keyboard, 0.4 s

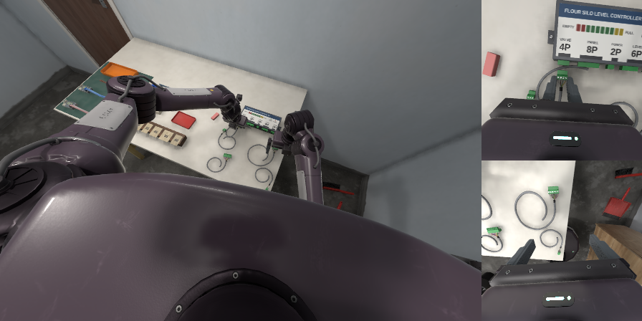R 172 601 288, 0 100 0, 97 0 -23, 110. L -13 712 508, 13 94 32, 92 1 -40, 20. Camera 751, 0 92 39, 100 0 0

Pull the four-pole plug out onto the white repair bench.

R> d1 f1 w1 L> a4 f1 s9 x20
